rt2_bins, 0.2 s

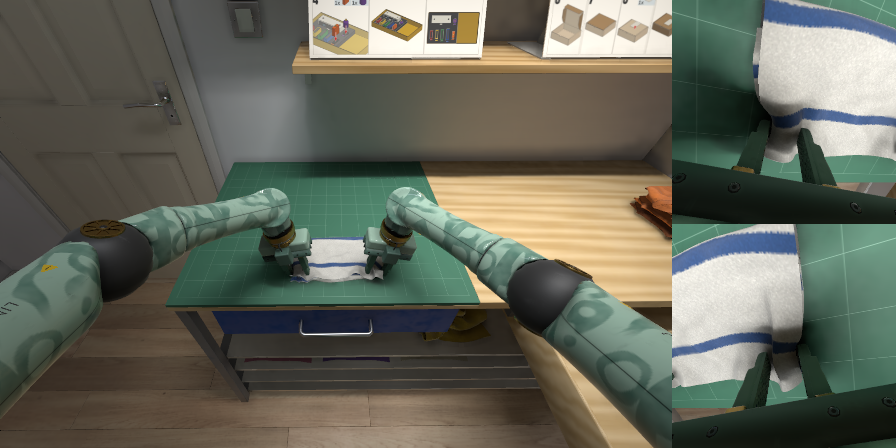R 600 -102 797, 0 21 -98, 0 -98 -21, 32. L 595 96 797, 0 -20 -98, 1 -98 20, 33. Base. Head 0 43. Camera 150 0 1371, 73 0 -68, 0 -100 0

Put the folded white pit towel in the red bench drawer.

0 128 129 128 130 128 128 190 128 128 128 127 128 126 189 128 128 128 128 128
